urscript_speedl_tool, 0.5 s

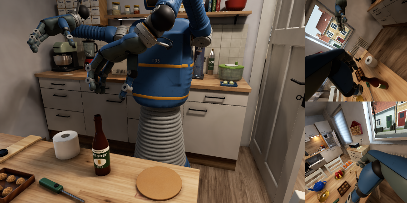R -503 27 994, 18 67 -72, -97 0 -24, 154, tips 26 -17 196, 37 167 199, 7 168 200, -22 168 194. L -154 191 687, -25 92 -31, 90 10 -43, 72, tips 26 -26 198, 37 -124 199, 7 -124 199, -22 -125 194. Camera 1293, 0 32 95, 100 0 0

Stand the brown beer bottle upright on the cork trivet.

speedl(in_tool([0.000, 0.001, 0.000, 0.00, 0.00, 0.00]), a=5) # right
rq_move(0) # right
set_thumb([0.000, 0.000, 0.000]) # right
set_index([0.000, 0.000, 0.000]) # right
set_middle([0.000, 0.000, 0.000]) # right
set_ring([0.000, 0.000, 0.000]) # right
speedl(in_tool([0.001, -0.053, 0.106, -0.03, -0.09, 0.26]), a=5) # left
rq_move(136) # left
set_thumb([0.000, 0.000, 0.000]) # left
set_index([0.000, 0.000, 0.000]) # left
set_middle([0.000, 0.000, 0.000]) # left
set_ring([0.000, 0.000, 0.000]) # left
